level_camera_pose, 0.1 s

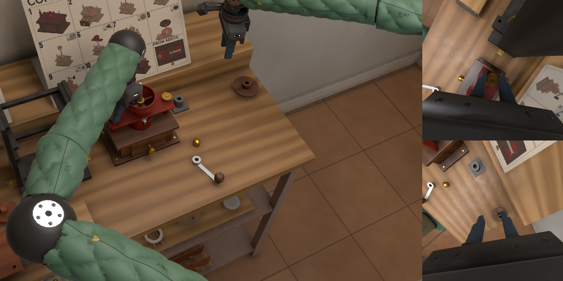R 179 1083 1071, 0 100 0, -19 0 98, 36. L -117 1126 848, -17 97 -19, -75 0 66, 26. Camera 2065, 10 82 57, 99 -12 0
R545771518500600500481500598036 L471782462483597481425500566026

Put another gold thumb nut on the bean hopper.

L471782462483597481425500566041
